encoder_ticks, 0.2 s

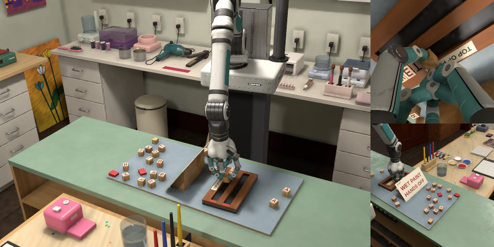R joints -11 43 104 11 32 98, 575 129 55, 1 11 -99, -12 -99 -11, 19, tips 0 -25 147, -14 4 119, 8 11 149, -7 12 148, 20 7 92. Torso joints 723. Base. Camera 1795 496 927, -82 -34 -46, -37 93 -4
1921,2533,3235,2178,2411,3165,19,0,-25,147,-14,4,119,8,11,149,-7,12,148,20,7,92,723,0,0,2048

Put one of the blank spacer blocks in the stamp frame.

1890,2544,3215,2064,2432,3292,4,0,-19,145,-17,5,115,6,7,147,-6,8,147,20,7,93,723,0,0,2048
